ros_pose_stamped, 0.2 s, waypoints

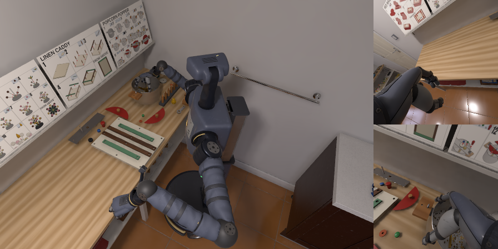R 386 -502 1024, 21 27 -94, 85 -52 4, 96, tips 15 -9 124, 24 101 126, 7 103 126, -10 40 66, -21 39 59. L 431 399 1123, 0 0 -100, -100 0 0, 33, tips 14 -23 124, 23 -70 125, 6 -71 125, -10 -40 66, -22 -39 60. Base. Camera 274 784 2090, -12 -65 -75, -99 10 7
right_pose: {position: {x: 0.3864, y: -0.5023, z: 1.0239}, orientation: {x: -0.856, y: -0.485, z: -0.163, w: 0.067}}
right_gripper: {position: 0.0958}
right_thumb: {thumb_x: 0.0151, thumb_y: -0.0086, thumb_z: 0.1239}
right_index: {index_x: 0.0236, index_y: 0.1014, index_z: 0.1258}
right_middle: {middle_x: 0.0066, middle_y: 0.1030, middle_z: 0.1256}
right_ring: {ring_x: -0.0098, ring_y: 0.0403, ring_z: 0.0660}
right_little: {little_x: -0.0213, little_y: 0.0392, little_z: 0.0592}
left_pose: {position: {x: 0.4306, y: 0.3989, z: 1.1232}, orientation: {x: 0.707, y: -0.707, z: -0.002, w: 0.000}}
left_gripper: {position: 0.0325}
left_thumb: {thumb_x: 0.0145, thumb_y: -0.0228, thumb_z: 0.1240}
left_index: {index_x: 0.0234, index_y: -0.0698, index_z: 0.1252}
left_middle: {middle_x: 0.0063, middle_y: -0.0708, middle_z: 0.1252}
left_ring: {ring_x: -0.0098, ring_y: -0.0400, ring_z: 0.0659}
left_little: {little_x: -0.0216, little_y: -0.0387, little_z: 0.0595}
base: {forward: 0.0000, left: 0.0000, turn_left: 0.000}

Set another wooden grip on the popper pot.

right_pose: {position: {x: 0.3368, y: -0.5162, z: 1.0229}, orientation: {x: -0.860, y: -0.487, z: -0.138, w: 0.060}}
right_thumb: {thumb_x: 0.0155, thumb_y: -0.0090, thumb_z: 0.1243}
right_index: {index_x: 0.0237, index_y: 0.1033, index_z: 0.1251}
right_middle: {middle_x: 0.0065, middle_y: 0.1032, middle_z: 0.1256}
right_ring: {ring_x: -0.0098, ring_y: 0.0404, ring_z: 0.0655}
right_little: {little_x: -0.0208, little_y: 0.0386, little_z: 0.0584}
left_pose: {position: {x: 0.4305, y: 0.3990, z: 1.1233}, orientation: {x: 0.707, y: -0.707, z: -0.002, w: 0.000}}
left_gripper: {position: 0.0326}
left_thumb: {thumb_x: 0.0145, thumb_y: -0.0222, thumb_z: 0.1240}
left_index: {index_x: 0.0234, index_y: -0.0699, index_z: 0.1252}
left_ring: {ring_x: -0.0098, ring_y: -0.0399, ring_z: 0.0658}
left_little: {little_x: -0.0214, little_y: -0.0387, little_z: 0.0596}
